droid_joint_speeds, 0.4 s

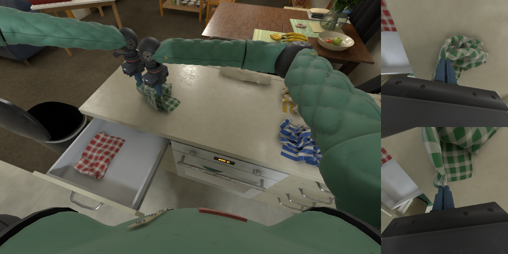R joints 80 15 -90 97 -101 89 -152, 702 151 1056, 0 0 -100, 82 -57 0, 2. L joints 103 46 -121 103 94 -68 -71, 777 259 1056, 0 1 -100, 82 -57 0, 2. Torso joints 830. Base. Head 0 55. Camera 132 3 1580, 57 0 -82, 0 -100 0

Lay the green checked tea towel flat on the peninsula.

[-0.08, -0.07, -0.07, 0.03, -0.10, -0.06, 0.12, 0.96, -0.06, 0.11, -0.06, 0.12, -0.14, 0.09, 0.05, 0.97, 0.001, 0.000, 0.000, 0.000, 0.00, 0.00]
